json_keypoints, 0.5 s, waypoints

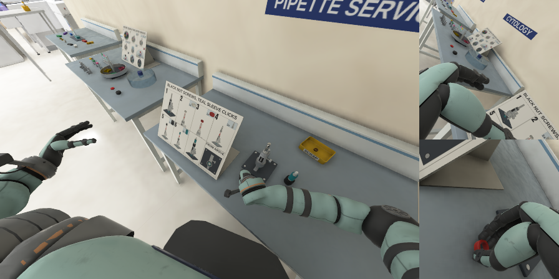R 384 -2 20, 0 0 -100, 98 19 0, 12, tips 13 26 104, 19 51 105, 3 51 106. L 248 465 329, 86 -50 -9, -49 -87 9, 81, tips 13 10 103, 18 -89 104, 3 -89 105. Base. Camera 111 30 624, 59 24 -77, 34 -94 -3
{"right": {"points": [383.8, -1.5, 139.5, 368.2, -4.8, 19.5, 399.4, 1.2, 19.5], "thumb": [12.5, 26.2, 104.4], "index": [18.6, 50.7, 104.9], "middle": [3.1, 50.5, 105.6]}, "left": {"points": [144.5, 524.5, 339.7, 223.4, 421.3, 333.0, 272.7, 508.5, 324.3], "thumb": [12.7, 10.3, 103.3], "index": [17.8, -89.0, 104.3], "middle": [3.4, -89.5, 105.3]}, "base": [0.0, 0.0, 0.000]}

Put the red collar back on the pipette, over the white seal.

{"right": {"points": [390.5, -4.3, 234.7, 380.3, -6.3, 114.7, 400.6, -2.5, 114.7], "thumb": [13.6, 36.2, 101.4], "index": [17.6, 45.7, 102.9], "middle": [4.0, 45.7, 103.7]}, "left": {"points": [144.7, 523.9, 340.2, 223.6, 420.7, 333.2, 272.9, 508.0, 324.6]}, "base": [0.0, 0.1, 0.000]}
